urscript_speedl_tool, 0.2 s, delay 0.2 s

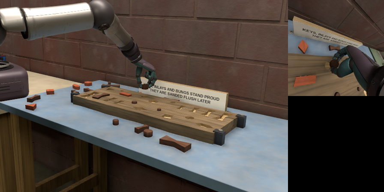R 17 343 1444, 0 100 0, 92 0 40, 25, tips 14 25 124, 24 65 126, 5 65 125, -10 43 55, -22 42 51. Base. Camera 444, 1 27 96, 100 -3 0

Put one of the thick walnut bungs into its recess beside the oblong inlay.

speedl(in_tool([0.000, 0.004, 0.078, 0.01, -0.01, 0.00]), a=5)
rq_move(227)
set_thumb([0.000, 0.000, 0.000])
set_index([0.000, 0.000, 0.000])
set_middle([0.000, 0.000, 0.000])
set_ring([0.000, 0.000, 0.000])
set_little([0.000, 0.000, 0.000])
set_base([0.000, 0.000, 0.00])
